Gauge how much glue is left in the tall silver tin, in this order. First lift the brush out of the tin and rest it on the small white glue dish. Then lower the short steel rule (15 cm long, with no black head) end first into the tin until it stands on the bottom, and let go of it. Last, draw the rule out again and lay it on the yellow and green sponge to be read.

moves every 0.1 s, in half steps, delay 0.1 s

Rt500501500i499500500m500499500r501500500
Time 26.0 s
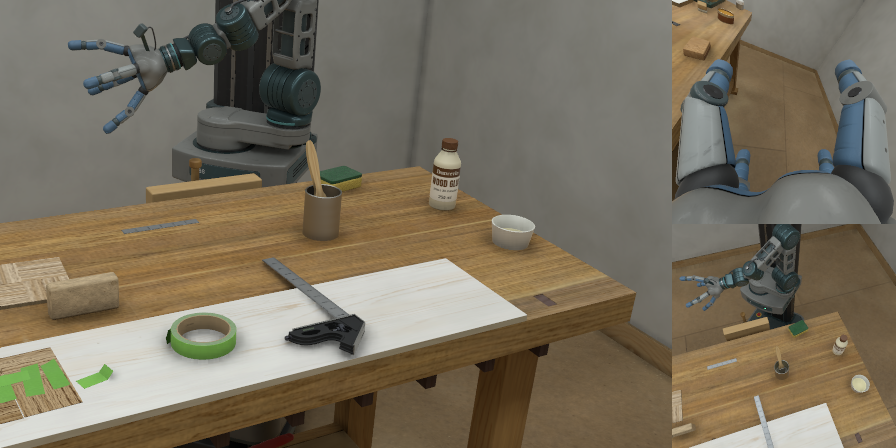C524 R379635714412534468480534592161t500407658i593500658m500593658r407500658e482579777

R509494481505498497500t500512500i488500500m500488500r512500500
R518486452512494492500
R530476423519490490500t500511499i489500499m500489499r511500499
R539472407522488487500t500511499i490500499m500490499r510500499
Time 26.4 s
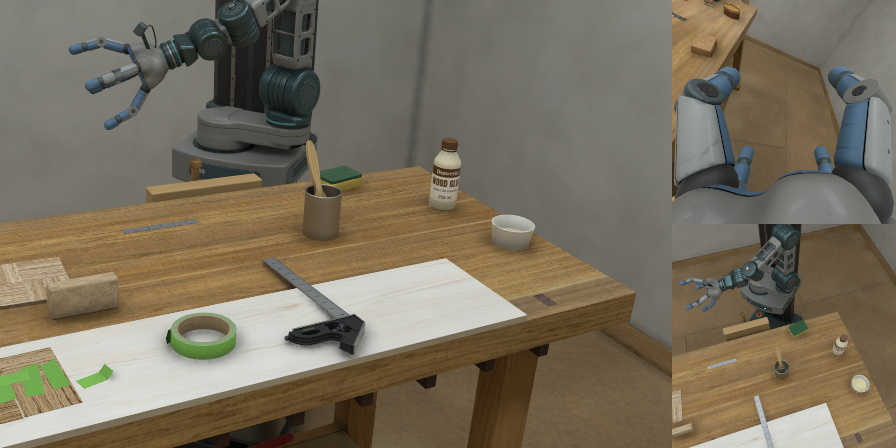C524 R382633708414539468479529593146t500418658i583500658m500583658r417500658e482579776

R544468401523486486500t500511500i489500500m500489500r511500500
R548470399524484484500t500512500i488500500m500488500r512500500
R551470402524482484500t500513500i488500500m500488500r512500500
R555470404524482484500t500512500i488500500m500488500r512500500
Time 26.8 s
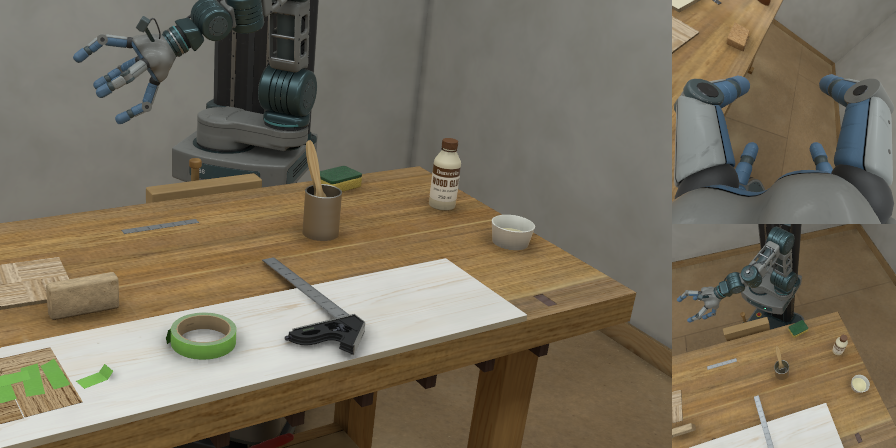C524 R391627687422554468471515595119t500432657i570500658m500570658r430500658e478580767

R562472408522478484500t500512500i488500500m500488500r512500500
R569474412520476483500t500512500i488500500m500488500r512500500
R576476423517474480500t500512500i488500500m500488500r512500500
R582480431514470481500t500512500i488500500m500488500r512500500
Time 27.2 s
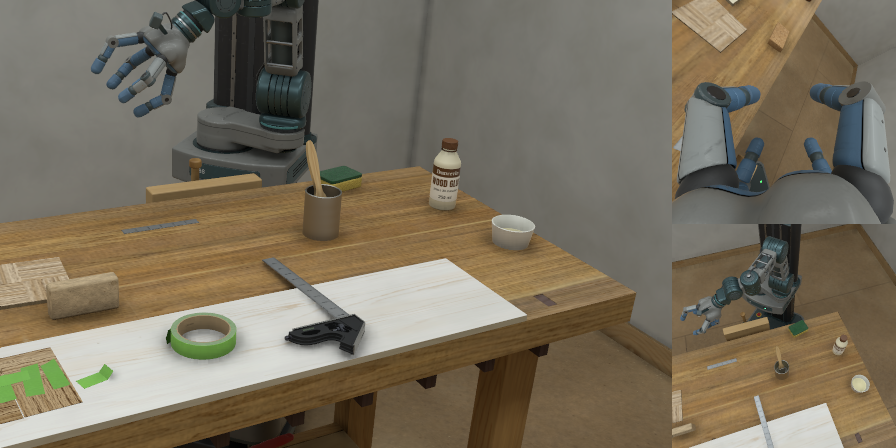C524 R406622668435568466458504590089t500448657i556500658m500556658r444500658e475581753

R588484444511468481500t500512500i488500500m500488500r512500500
R592486458507466480500t500512500i488500500m500488500r512500500
R595492474503466479500t500512500i487500500m500488500r513500500
R594496492499466480500t500511500i487500500m500487500r513500500
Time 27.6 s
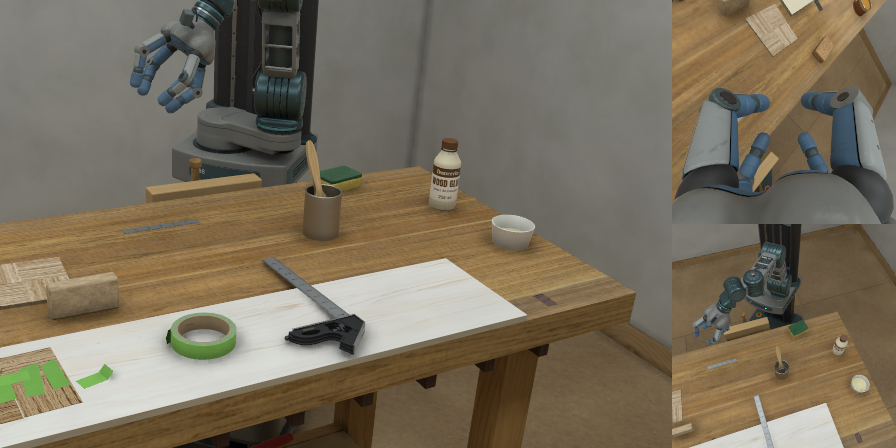C524 R425619657454579459438505578059t500463658i541500658m500541658r459500658e475582747

R597500508493466481500t500505500i489500500m500488500r511500500
R595506522489466479500t500503500i494500500m500494500r506500500
R594510532487466478500t500502499i498500499m500498499r502500499
R593514539487468478500t500503499i497500499m500498499r503500499e523498586
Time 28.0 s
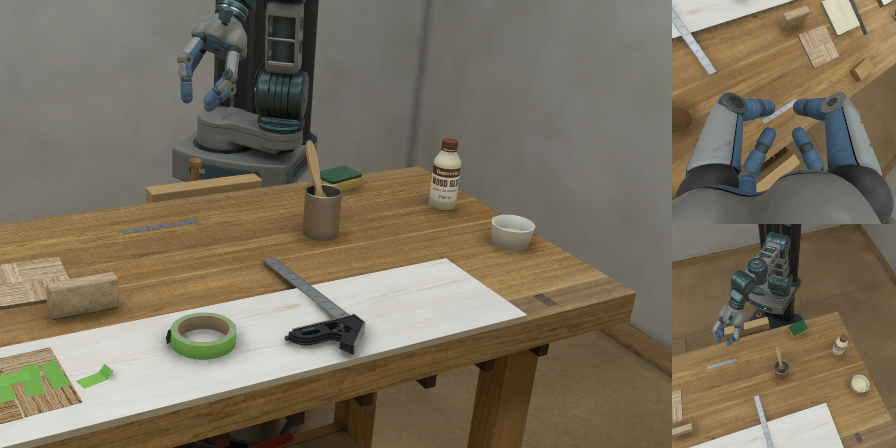C524 R446620658476581446423518561040t500471658i530500658m500530658r470500658e476580759

R596516542484468478500t500501500i498500500m500498500r502500500
R598516546484466478500
R595516543484466478500
R592518541486468477500t500499500
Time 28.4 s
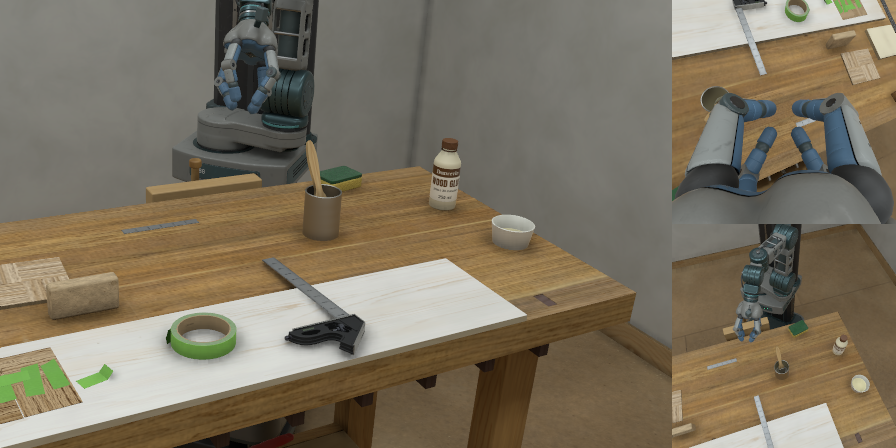C524 R466623666501576435414534538037t500473657i528500657m500528657r472500657e481580776

R593520539487468478500
R589524535487466478500
R572530521490470481500
R549538505495476485500
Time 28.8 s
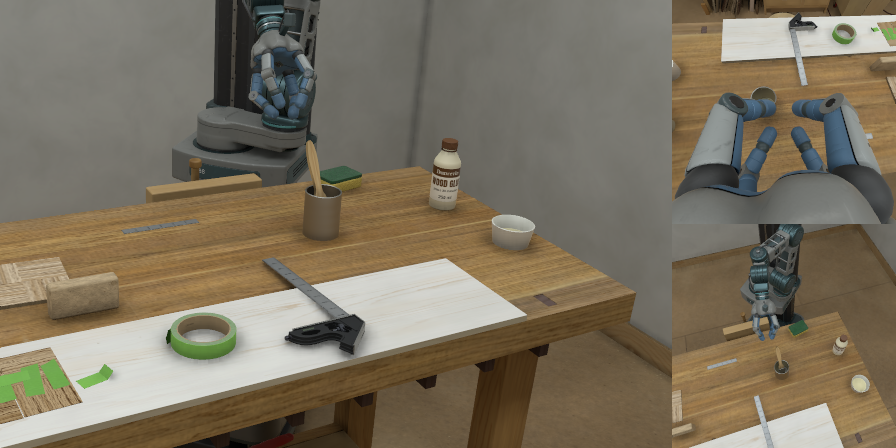C524 R485627673527568432414548514037t500472657i528500658m500528658r472500658e486581784

R524534497499484489500
R510520498501490493500
R503506500
hold
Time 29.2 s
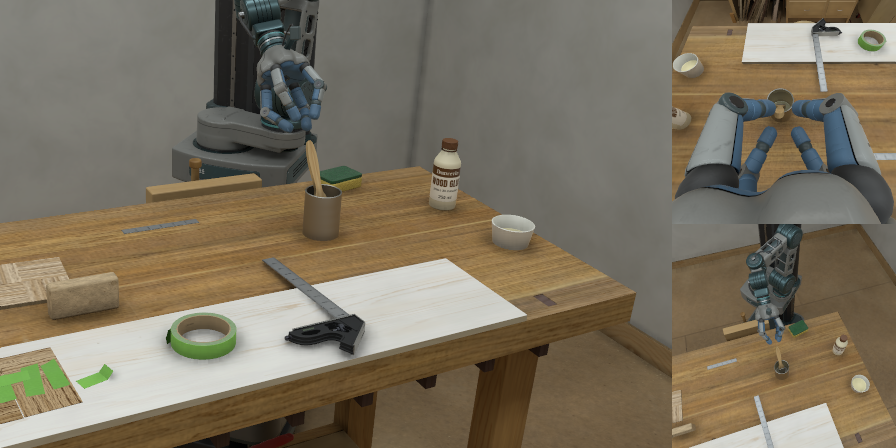C524 R491632673538565434416554505037t500472657i528500658m500528658r472500658e485581780

R501500498
hold
hold
R508522491
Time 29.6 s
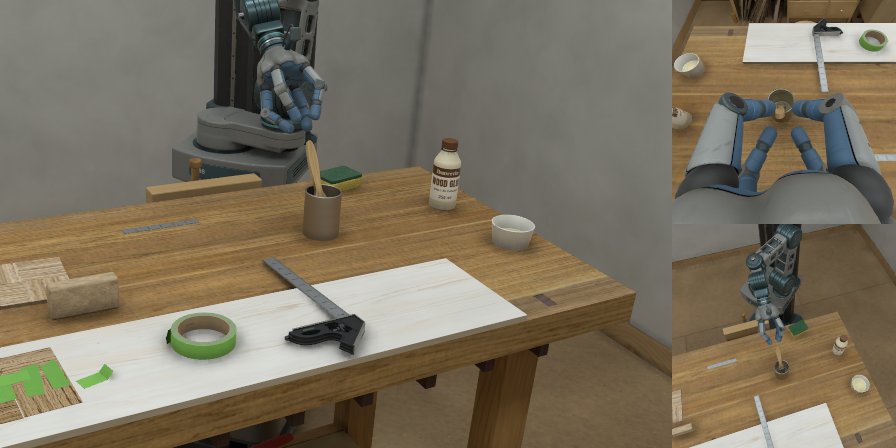C524 R491632673538565434416554505037t500472657i528500658m500528658r472500658e485581779

R516546479
R521560473
R524562473
R521558476
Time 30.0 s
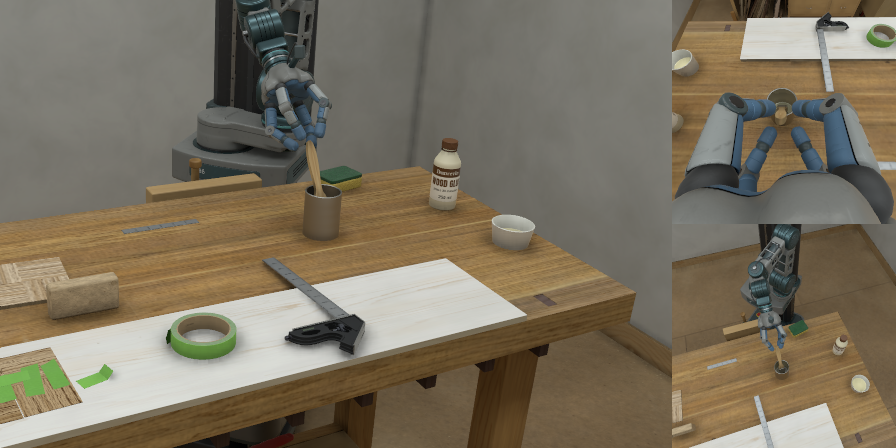C524 R495643668538565435416554505037t500472657i528500658m500528658r472500658e481580775

R517548480
R509528487
hold
hold
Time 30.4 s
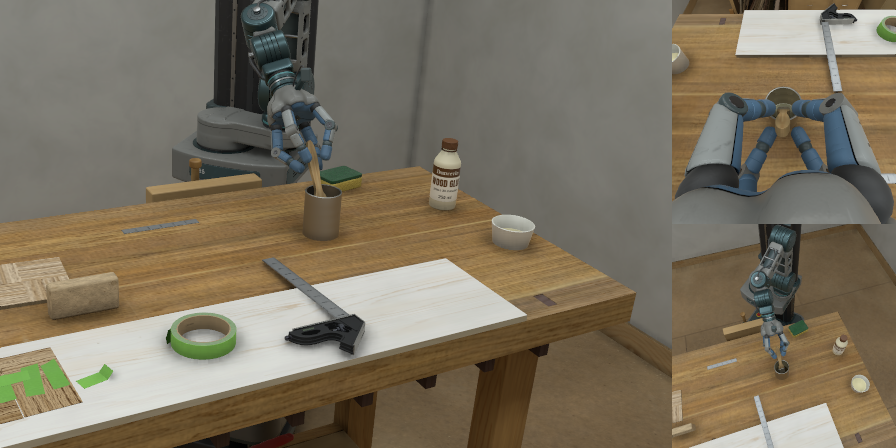C524 R497650665538565434416554505037t500472657i528500658m500528658r472500658e480579771

hold
Rt500504500i495500500m500495500r505500500
hold
Rt500504500i495500500m500495500r505500500
Rt500504500i495500500m500495500r505500500
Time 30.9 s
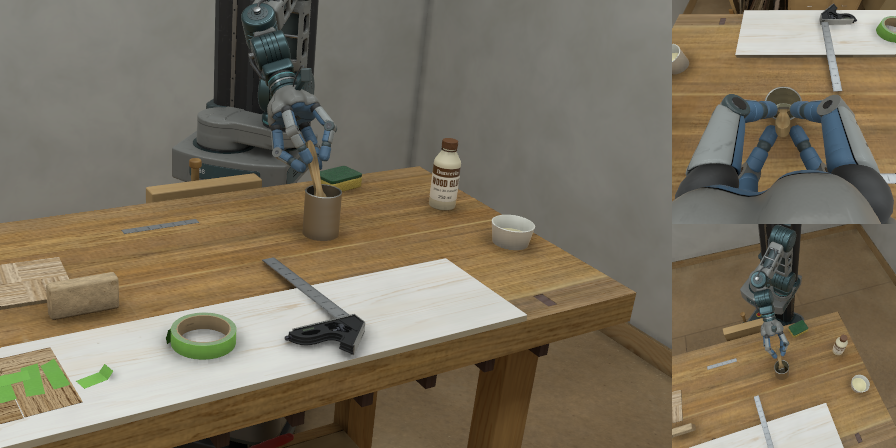C524 R497650665538565434416554505030t500475657i524500658m500524658r476500658e480579771

Rt500504500i495500500m500495500r505500500
Rt500504500i495500500m500495500r505500500
Rt500505500i495500500m500495500r505500500
Rt500505500i499500500m500495500r501500500
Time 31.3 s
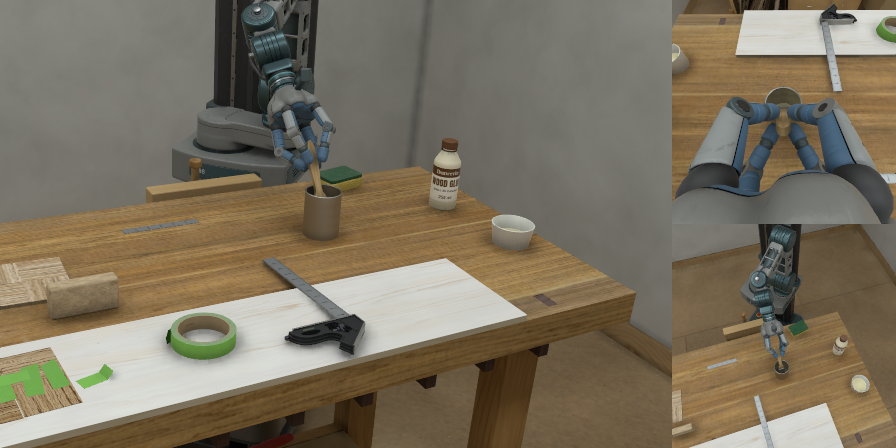C524 R497650665538565434416554505020t500480657i519500658m500519658r481500658e480579771

Rt500501499i496500498m500496498r504500498
Rt500504497i491500495m500492495r509500495
Rt500507496i487500493m500488493r513500493
hold
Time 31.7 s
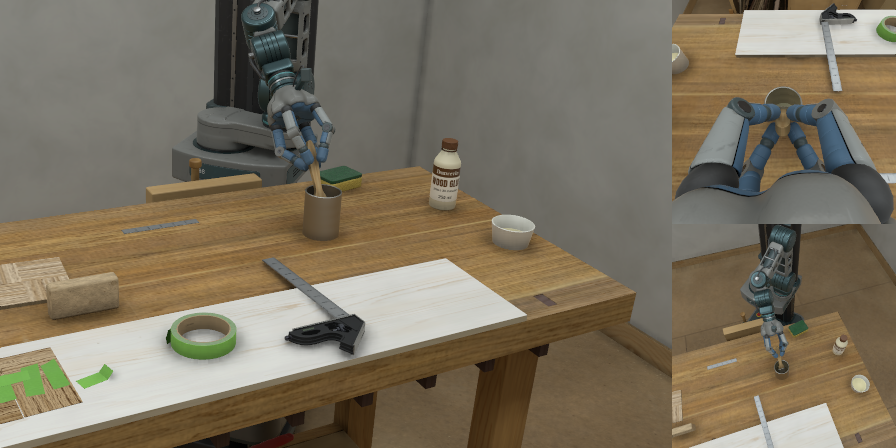C524 R497650665538565434416554505018t500481657i518500657m500517657r483500657e480579771

R496486505r510500495
R490464515498496499500t500505498i493500497m500494497r505500498
R483440528498494499500
R478422534498492499500i492500497m500493497r506500498
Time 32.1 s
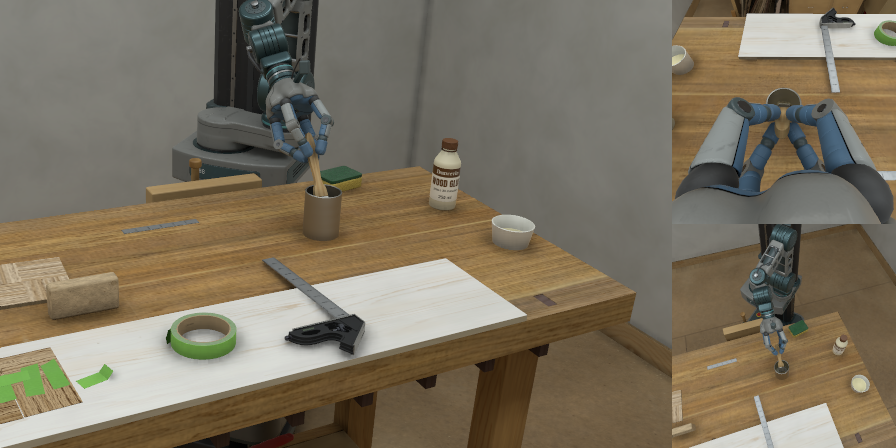C524 R496645667539565435416554503017t500481657i517500657m500516657r484500656e480579773

R484414537498490496500t500506497i491500496m500491496r508500497
R499414534497484495500t500507496i491500495m500490495r510500495
R528436522497478495500
R567472503495472493500m500490495r511500495
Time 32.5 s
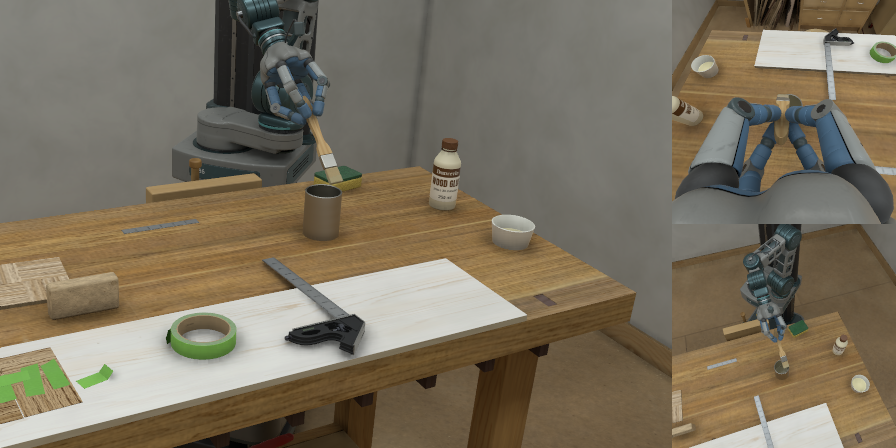C524 R495628674546562437417556495015t500482656i515500656m500516657r483500657e484581777

R596500488495468490500
R606512481494468489500
R605516480494468489500
R605518480492468491500
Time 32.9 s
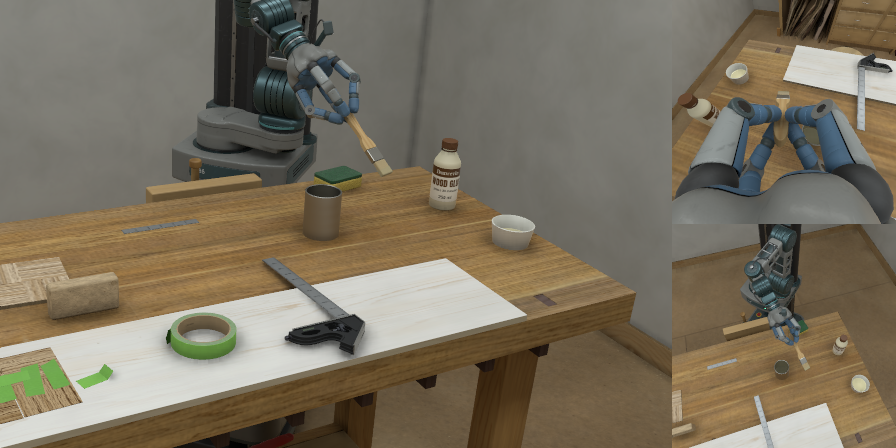C524 R515627672563557447424560475015t500482656i515500656m500516656r483500657e480580772

R603522479494470492500
R605524480494472492500e504510432
R604528482495476490500
R604532482495478490500
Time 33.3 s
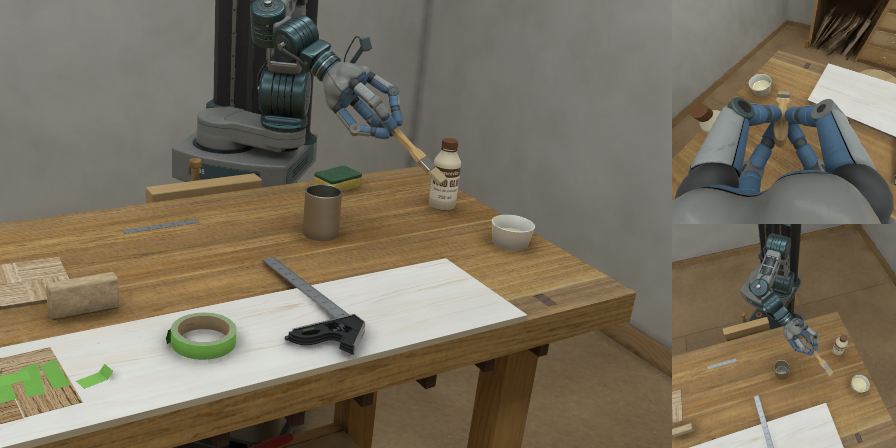C524 R537632668576552460435563458015t500482656i515500656m500516656r483500657e478580758

R601536479494478492500t500505498i493499497m499490495r512499494
R598540479494480492500
R598542482495482493500
R597542481495482493500
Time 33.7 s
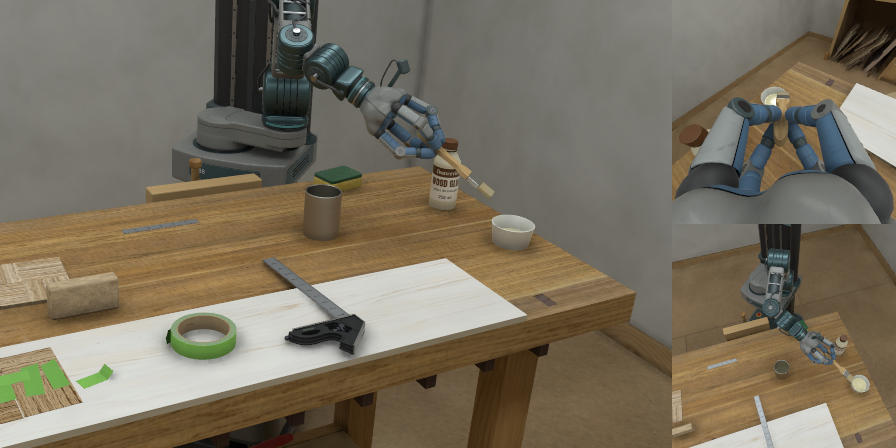C524 R559640664584546471446564446015t500482656i515500656m500515656r483500657e482585743

R598544479495482493500
R597544481495482493500e544558435
R588540484497484495500
R574532488497488495500
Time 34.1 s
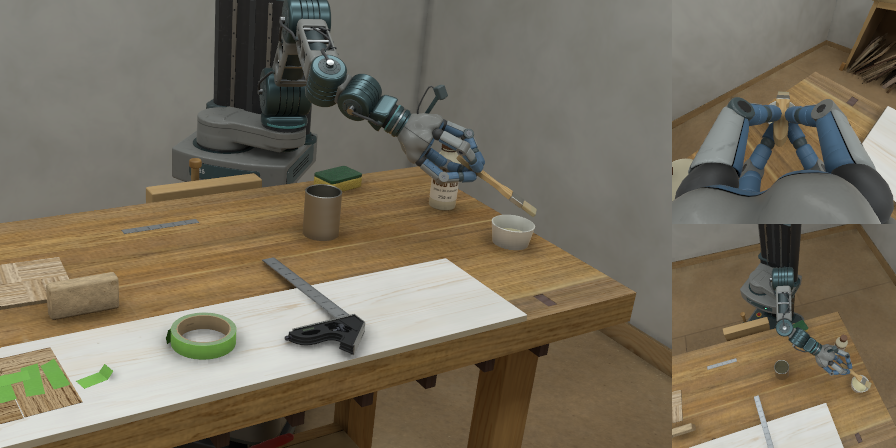C524 R579649661588543481456565438015t500482656i515500656m500515656r484500657e489595728

R549520490497492497500
R522510493i493499497m499491495r512499494
R504502498498500499500t500505498i495499498m499493496r510499495
Rt500504498i497499499m499495497r508499495
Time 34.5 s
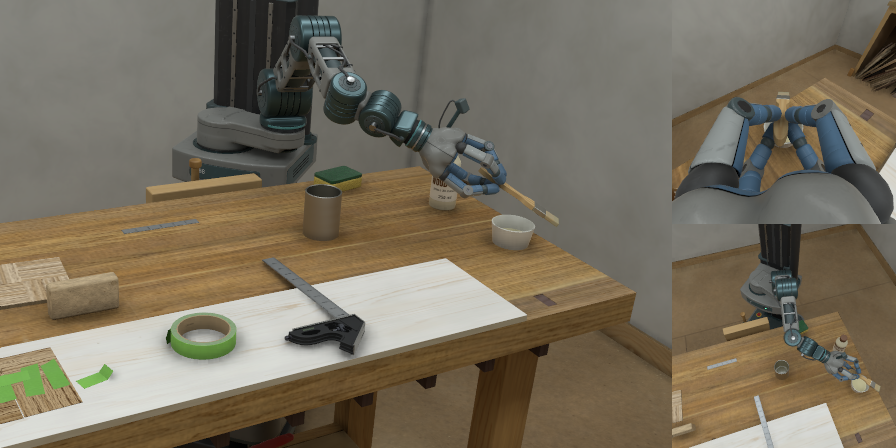C524 R588653659590541486460564435015t500482656i515500656m500515656r484500657e495602720

Ri497499499m499495498r508499496
Ri497499499m499495498r509499496
Ri496499499m499495498r509499496
R497510500i496499499m499495498r509499496
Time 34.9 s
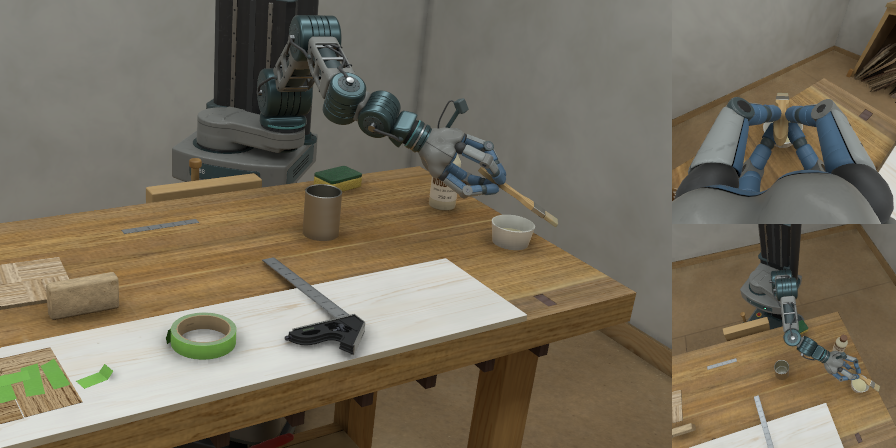C524 R588652659590541485460564435015t500482656i516500657m500516656r483500657e495602720

R492532501i496499498m499495497r509499495
R485548502i496499498m499495498r509499496
R479552503i496499498m499495498r509499496
R482548503i496499498m499495498r509499496
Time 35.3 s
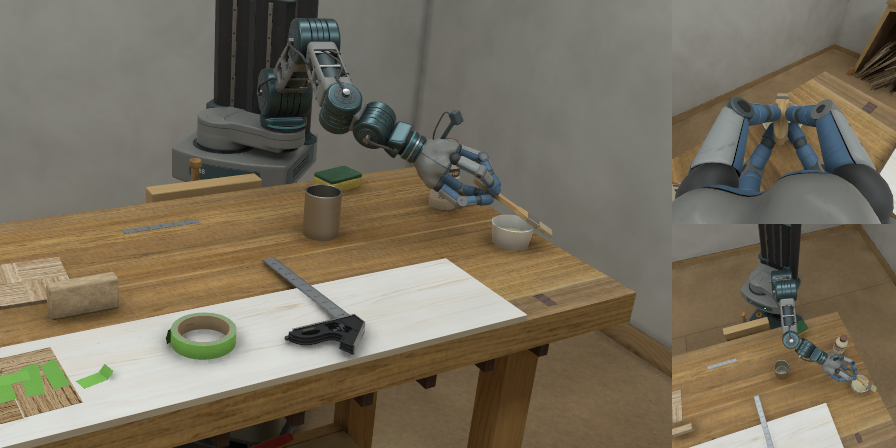C524 R586660659590541485460564435015t500482656i516500657m500516656r484500657e494604719

R485544502i496499498m499495497r509499495
R490542502i496499498m499495497r509499495
R493538502i497498499m499495498r510499495
R494530500i497498499m498496498r510498495
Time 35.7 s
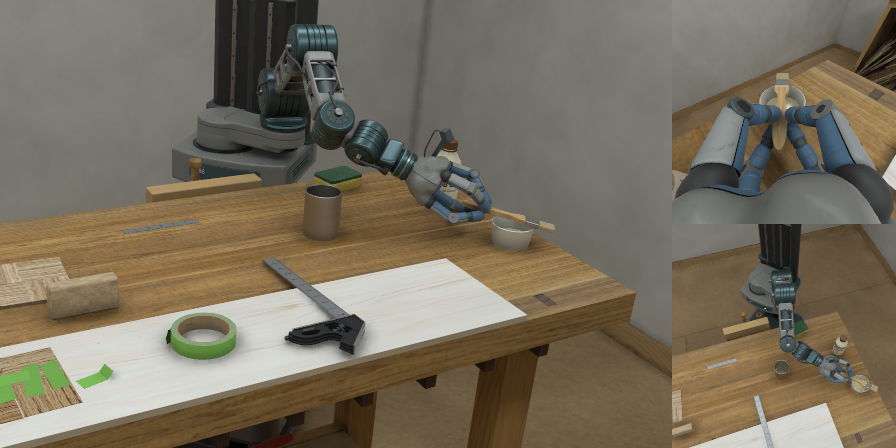C524 R583669660590541485460564435014t500482656i515500656m500515656r483500657e494606717

Rt500503499i497498499m498496498r511498495
R497504500i497498499m498496498r510498495
Ri497498499m498497498r511498494
Ri497498499m498497499r512498494
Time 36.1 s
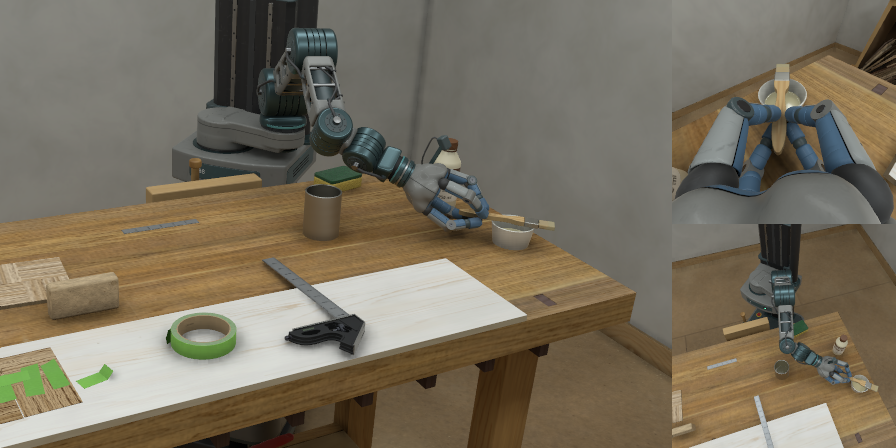C524 R582672660590540485460565435014t500481656i515500657m500515656r482500657e494608715

R500500500t500503499i498499499m499498499r509499496
Rt500501500i499500500m500499500r503500499
Rt500499500i501500500m500501500r499500500
Rt500497500i503500500m500503500r497500500
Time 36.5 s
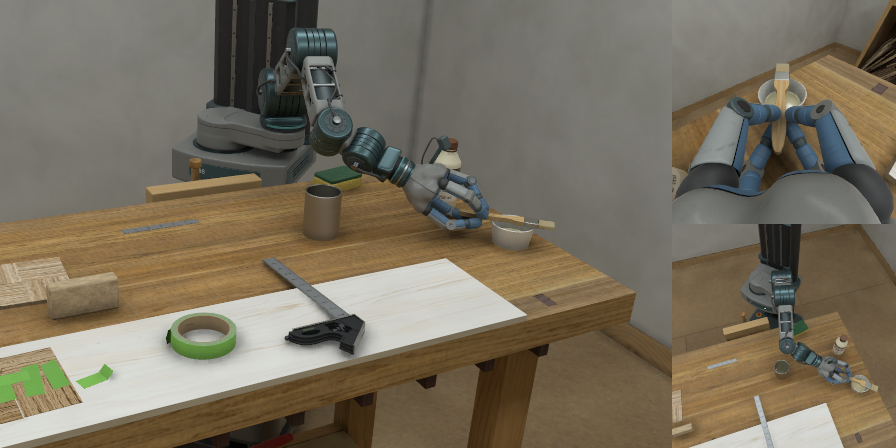C524 R582672660590541485460565435015t500481656i515500657m500515656r481500658e494608715

Rt500495500i506500500m500505500r495500499
Rt500492501i509500501m500509501r493500499
Rm500508501
Rt500498501m500506501r497500500
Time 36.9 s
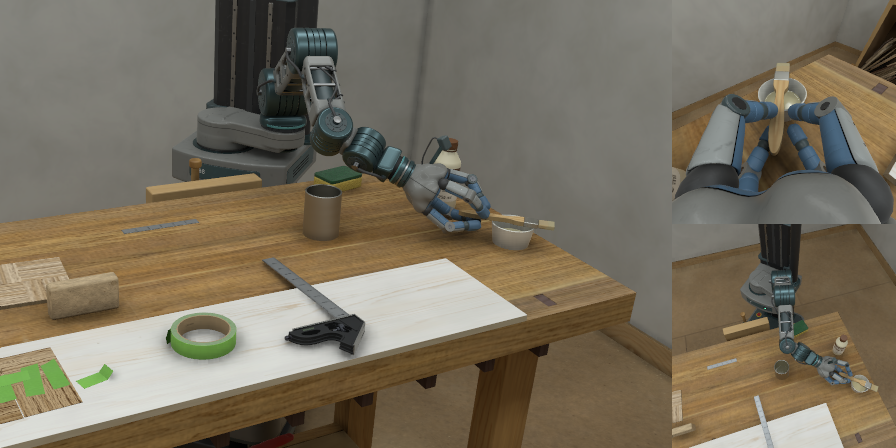C524 R582672660590541485460564435029t500474657i522500657m500522657r475500657e494608716

R496500502i503500500
R475498505
R451488508
R449458506498496509500
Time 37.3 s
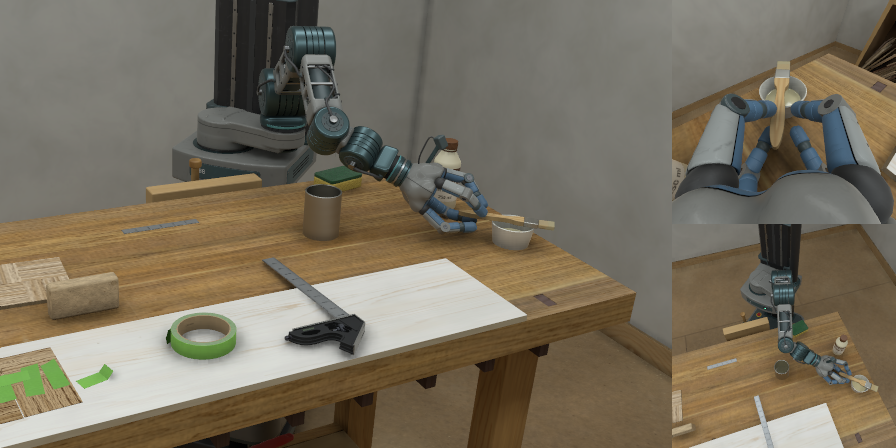C524 R579672661590541485460564435033t500474657i526500657m500526657r473500657e493607716

R458426506495492517500e478454537
R450418509493488526500
R430428513491486532500
R407450512489486533500
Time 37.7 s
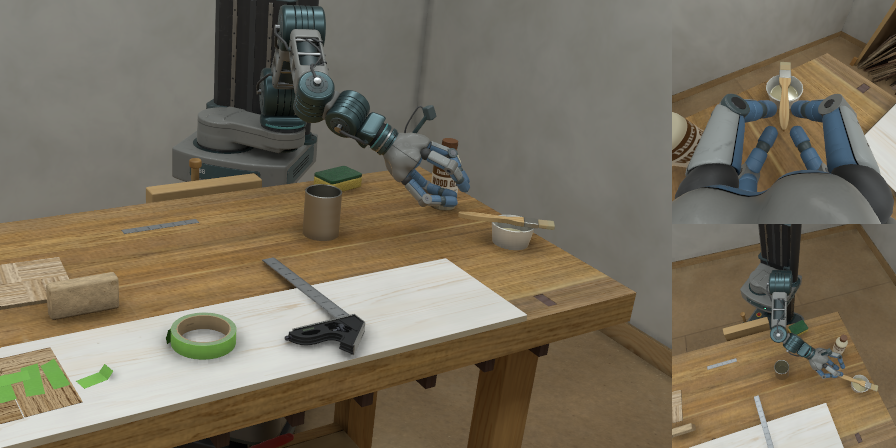C524 R568658663585552488456556430033t500474657i526500657m500526657r473500657e487598722

R395470514491486535500
R389480517492484533500
R388482519492484533500
R388484516492486533500
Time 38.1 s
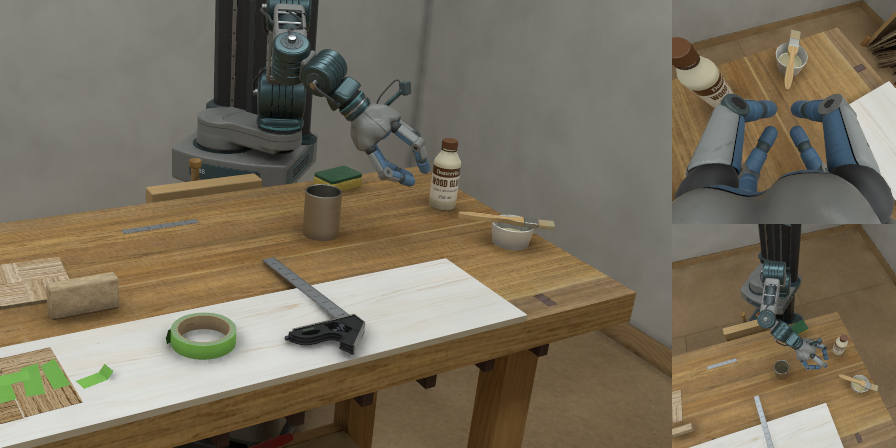C524 R546652666571570492452540422033t500474657i526500657m500526657r473500657e480590730

R389484517492486533500
R388488516492486533500e482488524
R386490512491486532500
R389494509492486530500
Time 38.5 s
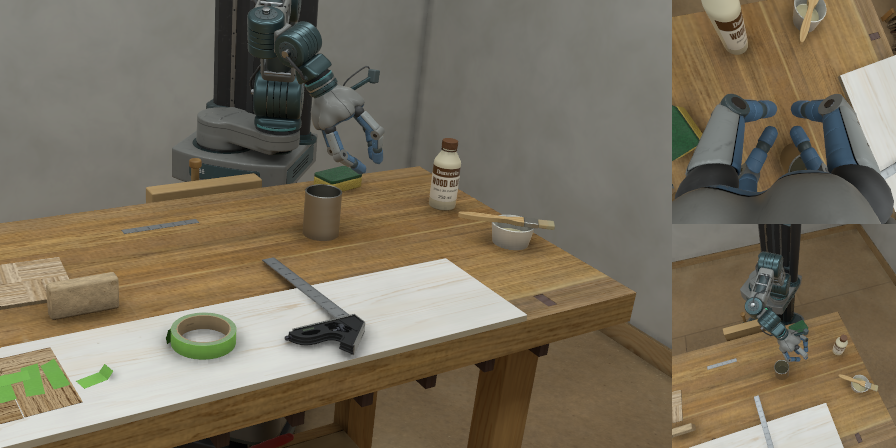C524 R522649669554584493452524415033t500474657i526500657m500526657r473500657e474585736

R385498503493488529500
R384504499495490527500
R388508498495490524500
R387512492494490522500
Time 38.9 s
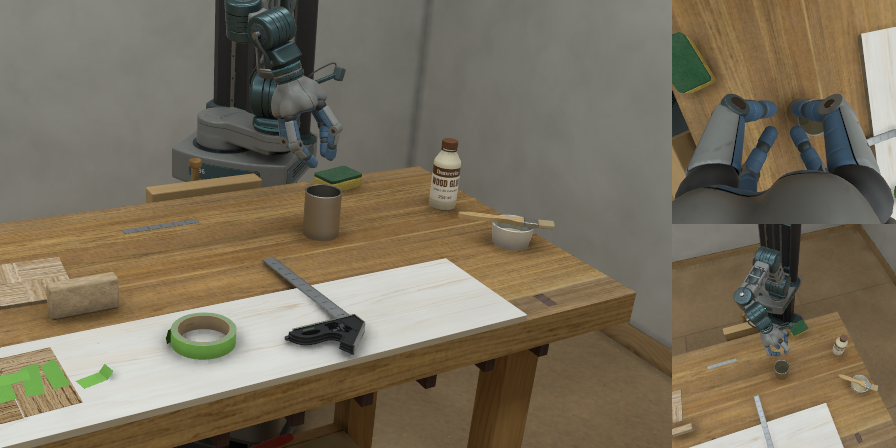C524 R498649670538592492456510411033t500474657i526500657m500526657r473500657e470583740

R387518486496492520500
R388522482495494517500e484510491
R389526478497494516500
R391530476498494514500
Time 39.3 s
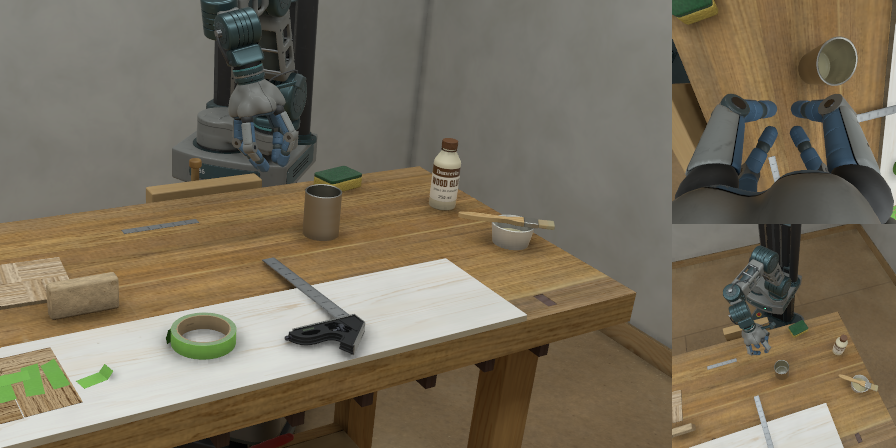C524 R474653667527596491461502408033t500474657i526500657m500526657r473500657e467584740

R390530473497496513500
R392532472497496513500
R396532470495496514500
R409542468494492519500
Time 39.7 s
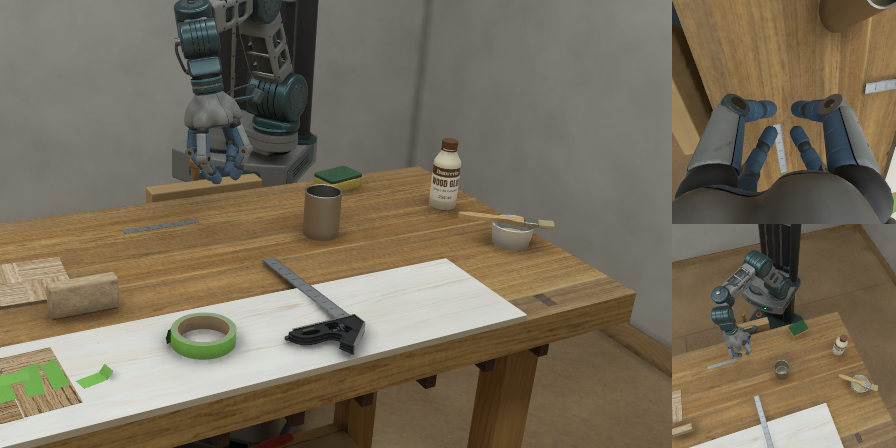C524 R451660662519598490464497407033t500474657i526500657m500526657r473500657e461587735

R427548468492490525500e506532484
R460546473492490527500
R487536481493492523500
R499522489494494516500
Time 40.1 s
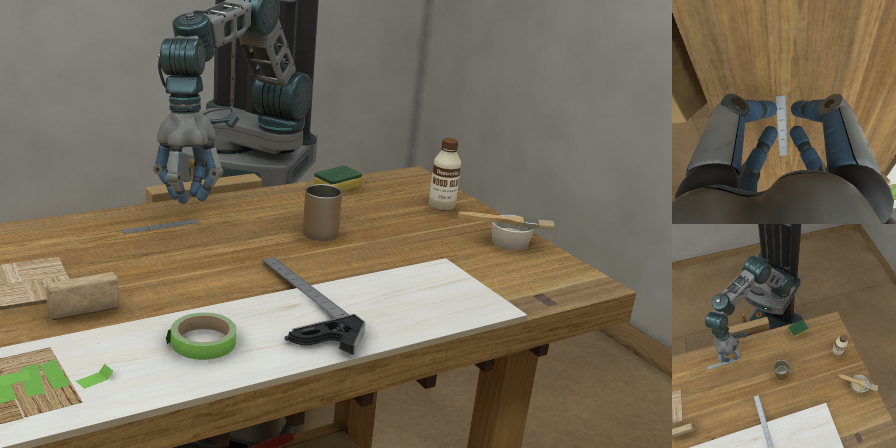C524 R439669656505599486472488405033t500474657i526500657m500526657r473500657e460592731

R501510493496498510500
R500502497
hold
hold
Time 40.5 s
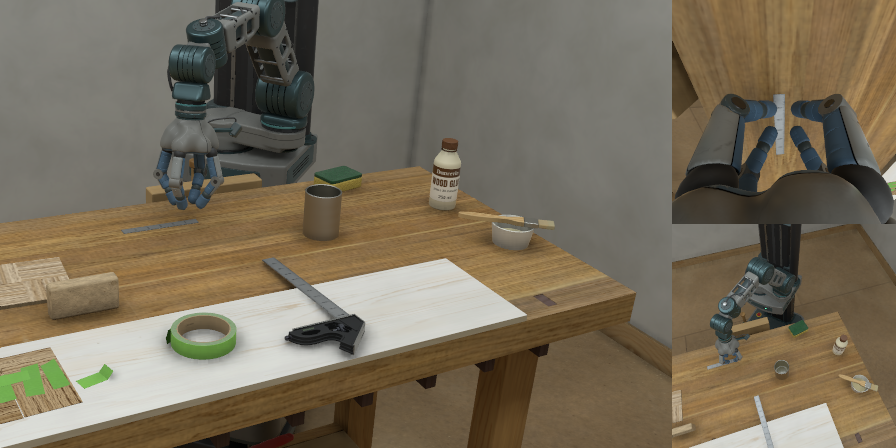C524 R438671655500599484474485405033t500474657i526500657m500526657r473500657e463593732

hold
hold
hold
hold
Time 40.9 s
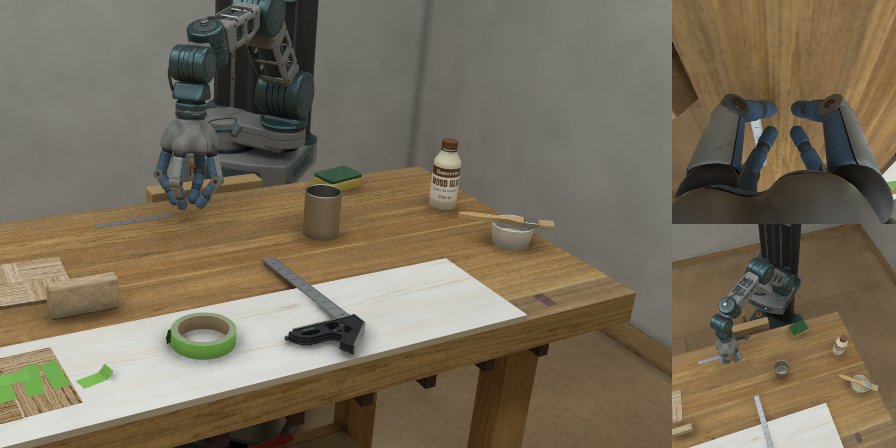C524 R438671655499599484474485405033t500474657i526500657m500526657r473500657e464593732

hold
hold
R475496507
R447492515
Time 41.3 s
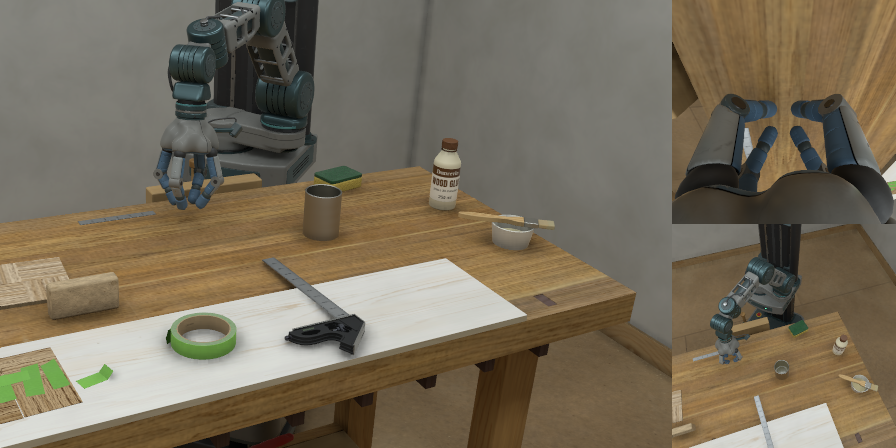C524 R438671655499599484474485405033t500474657i526500657m500526657r473500657e464593732

R422492522500500503500
R417496525
R428504522500500503500
R443508517500500503500
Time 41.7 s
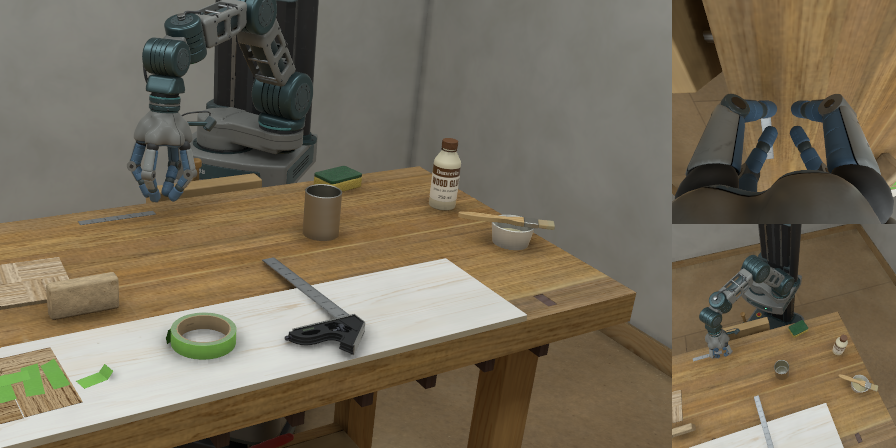C524 R423670660498599484474484405033t500474657i526500657m500526657r473500657e458592732

R467506511
R486502507
R496500502
hold
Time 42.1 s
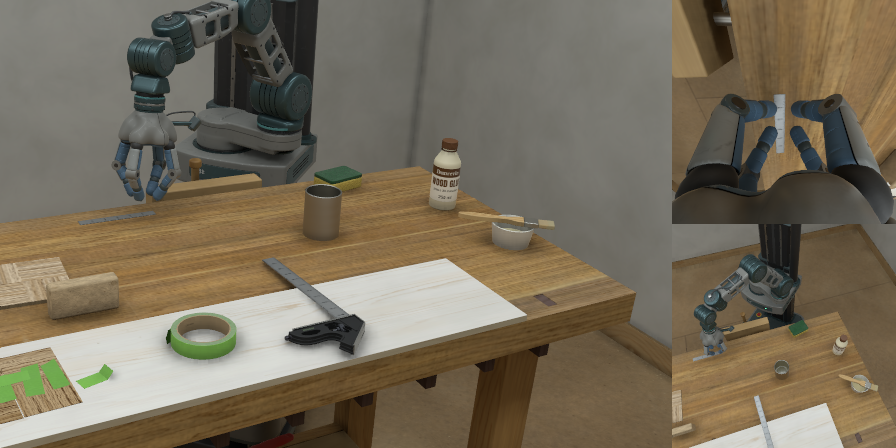C524 R416671662497599484475484405033t500474657i526500657m500526657r473500657e455592732

hold
hold
R498512499508500499500
R497524497517500496500
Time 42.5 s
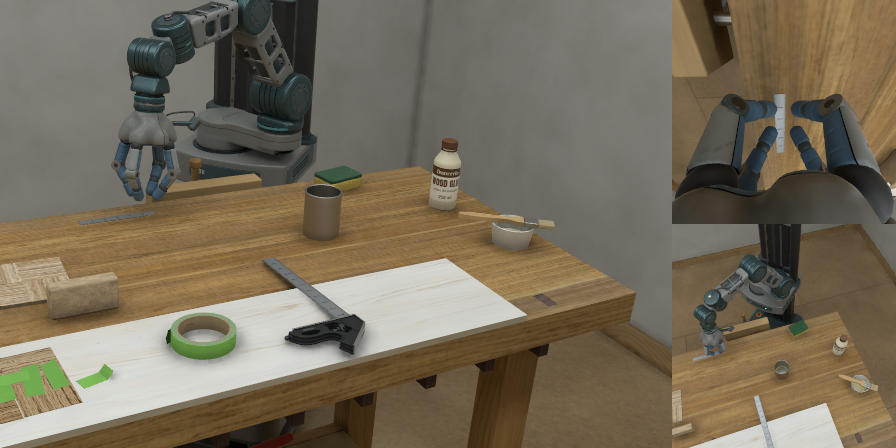C524 R416671662497599485475485404033t500474657i526500657m500526657r473500657e455592732

R494530495520500496500e483530456
R495530496518500497500
R498524499513500498500
R498520499
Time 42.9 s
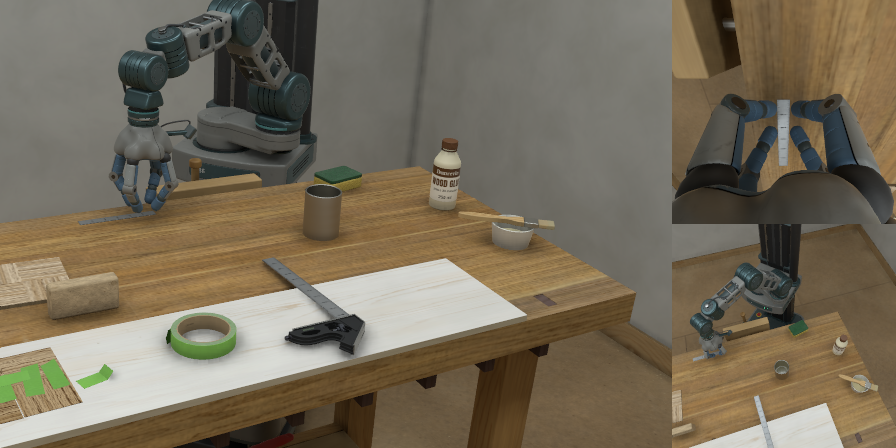C524 R416677662500600498475498403033t500474657i526500657m500526657r473500657e452597724

R499516502
R502514501500500500500
hold
hold
